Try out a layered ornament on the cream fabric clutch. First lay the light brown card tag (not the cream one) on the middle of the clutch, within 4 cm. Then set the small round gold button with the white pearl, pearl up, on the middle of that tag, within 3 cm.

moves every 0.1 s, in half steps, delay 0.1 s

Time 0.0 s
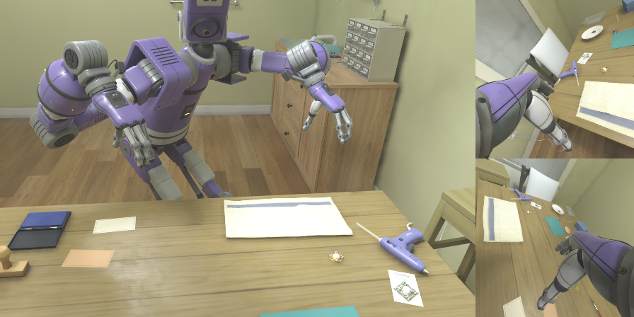C528 R444591435500600500579500439096t515488623i521606624m504606625r487607622e381596477 L566599487500600500421500561096t515512623i521394624m504394625r487393622e570573571

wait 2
R500502500 L500502500
Re497496505 Le499496502
Re496492509 Le499492504
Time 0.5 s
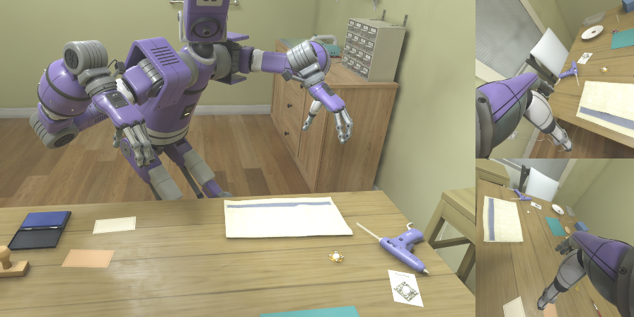C528 R444591435500600500579500439096t515488623i521606624m504606625r487607622e381595477 L566599487500600500421500561096t515512623i521394624m504394625r487393622e570572571

Re495488511 Le497488505
Re495488513 Le497488505
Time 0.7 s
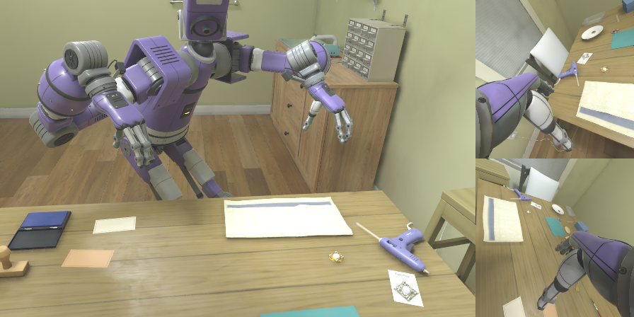C528 R444591435500600500579500439096t515488623i521606624m504606625r487607622e381594478 L566599487500600500421500561096t515512623i521394624m504394625r487393622e570571571

Re492486514 L500504500e497486505
R500502500e492486516 Le497484505
